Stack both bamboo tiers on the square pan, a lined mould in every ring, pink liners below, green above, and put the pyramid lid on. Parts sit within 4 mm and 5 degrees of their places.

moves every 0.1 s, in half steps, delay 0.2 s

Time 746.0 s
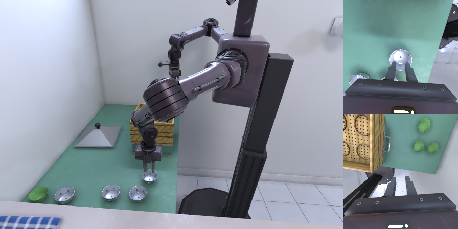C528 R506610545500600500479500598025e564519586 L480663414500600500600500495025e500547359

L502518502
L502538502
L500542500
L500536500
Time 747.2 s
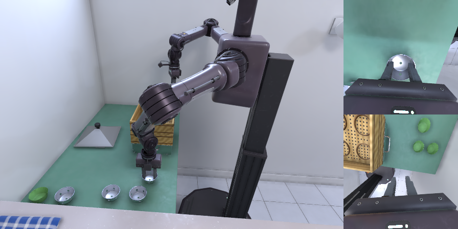C528 R506610545500600500479500598025e564519586 L480675415500600500600500495039e497553363

hold
L503484507
L505468517
L508446533
L510426545
L512416551
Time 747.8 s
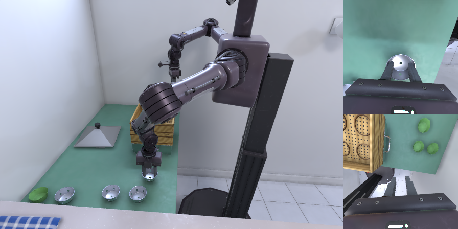C528 R506610545500600500479500598025e564519586 L480671417500600500600500495039e497552363

L514414554
L512412555
L512412553e475466529
L512414553
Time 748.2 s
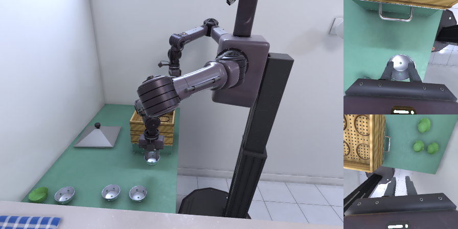C528 R507610545500600500479500598025e564519586 L483654427500600501600500495039e495547364

L512414553
L514412554e474444548
L515414556e476418557
L514422563e480414567
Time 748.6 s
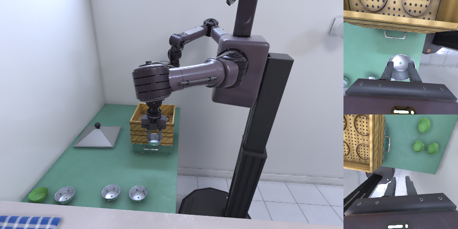C528 R506610545500600500479500598025e564519586 L485635439500600500600500495039e490540371

L518432572e482432577
L520454584e482442591
L519480592e482462601
L517510590
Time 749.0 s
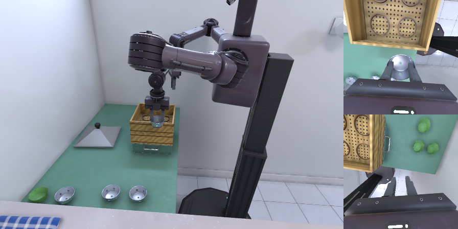C528 R507609545500600500479500598025e564519586 L488617453500600500600500495039e486522385

L517540580
L512566553
L507580527
L504568509
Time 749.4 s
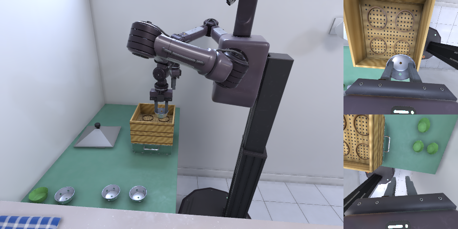C528 R507610546500600500479500598025e564519586 L491619473500600500600500495039e481520406

L504544501
L504520499
hold
L502498498
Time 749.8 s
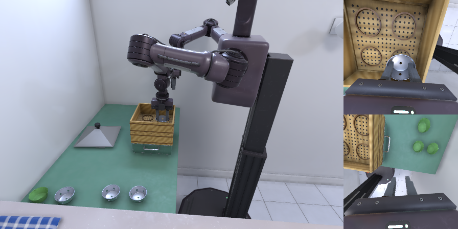C528 R506610545500600500479500598025e564519586 L492633478501600500600499495039e479529414

hold
hold
hold
L501498496
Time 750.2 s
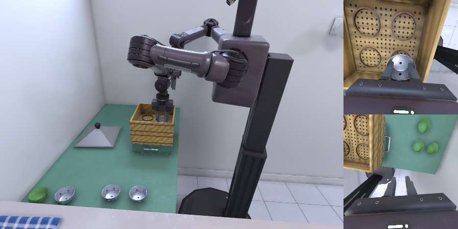C528 R507610546500600500479500598025e564519586 L492634478500600500600500495039e479529414

L501500494
hold
hold
L502498498
hold
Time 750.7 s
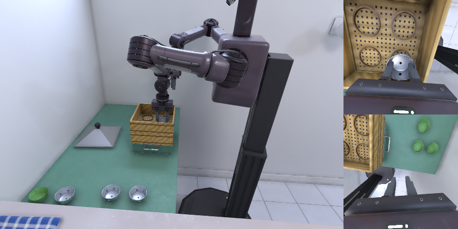C528 R507610546500600500479500598025e564519586 L492634477500600500600500495039e479530413

L502504498
L502514498
L502520498
L502520498
L500516498
L502510498
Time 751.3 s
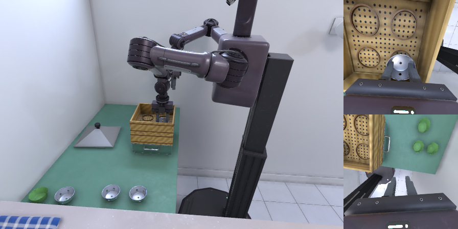C528 R507610546500600500479500598025e564519586 L492637477500600500600500495039e479531414

L502504498500500502490
L502502498500500502490
L502502498500500500490
hold
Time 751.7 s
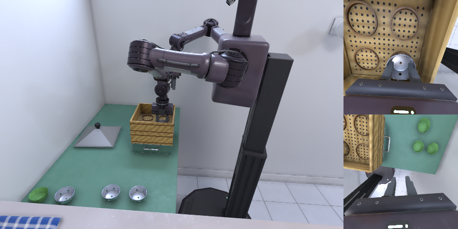C528 R507610546500600500479500598025e564519586 L492640477500600500600500495039e479533415

L502500498502500500496
L502498498
hold
hold
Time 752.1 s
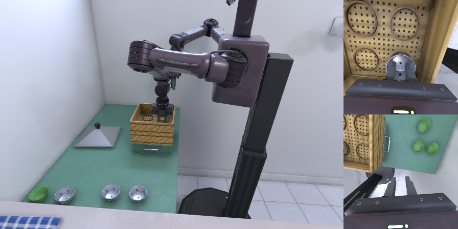C528 R507610546500600500479500598025e564519586 L492640477500600501600500495025e479533414

hold
L502482498
L501462496
L497436484498500500500
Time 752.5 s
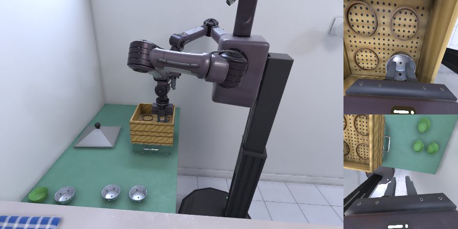C528 R507610546500600500479500598025e564519586 L492639477500600501600500495025e479532414

L494416469
L489426441496500501500
L482450414492500501500e515466430
L477486400490500500500e515484428
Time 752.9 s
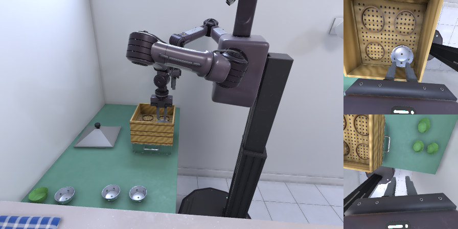C528 R507610546500600500479500598025e564519586 L490623470499600499600500495025e480524404

L477516399492500500500e515502430
L477538400492500500500
L478550404492500500500
L478556406492500501500
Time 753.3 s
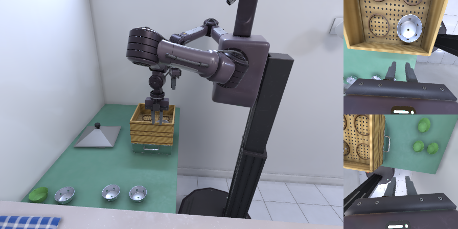C528 R507610545500600500479500598025e564519586 L486624451499600494600500495025e483522392

L479556408492500501500
L481556410492500501500
L479554410492500501500e521540451
L479554410492500501500e524546453
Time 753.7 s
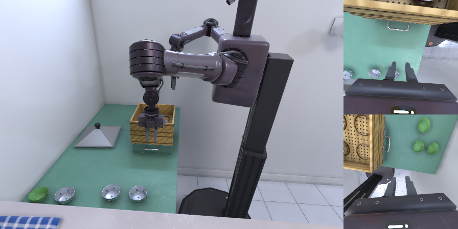C528 R507610545500600500479500598025e564519586 L480638429499599487600500495025e488530375

L481554408492500501500e528548452
L481554408492500501500e528544456
Re496500499 L479556408492500501500e529542462
L480554412492500501500e529538468
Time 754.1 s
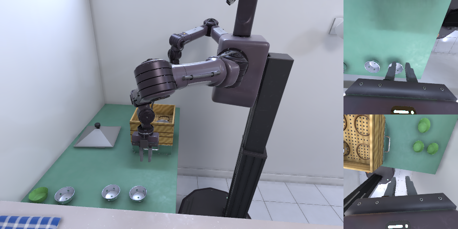C528 R506610545500600500479500598025e564519586 L476650408499598481600500495025e495540364

L481548418492500501500e526536475
L486536437494500501500
L493522461
L497510482
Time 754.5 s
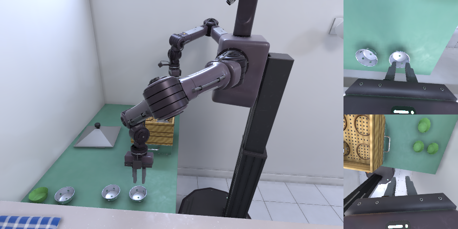C528 R507610545500600500479500598025e564519586 L472661392499597476600500495025e500546359

hold
hold
hold
hold
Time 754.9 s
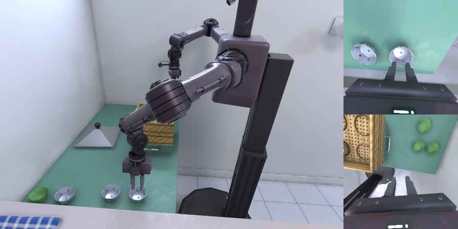C528 R506609545500600500479500598025e564519586 L471663388499597476600500495025e502548357

hold
L503498504
L503498506
hold
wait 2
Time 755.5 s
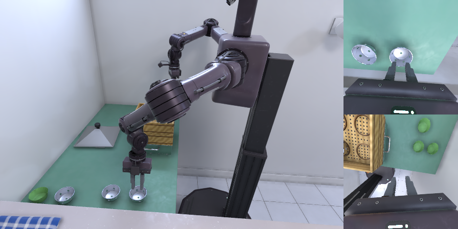C528 R506610545500600500479500598025e564519586 L471663389499597476600500495025e502548357

L502518500
L502536500
L502542500
L502538502
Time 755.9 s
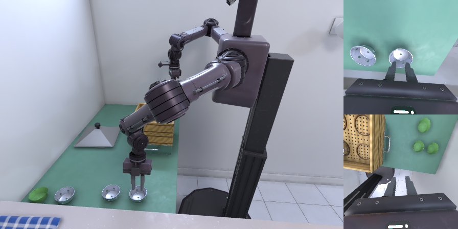C528 R507609545500600500479500598025e564519586 L471666389499597476600500495025e501548358

L502528502
L502516500498500500517
L502506500
L502502500
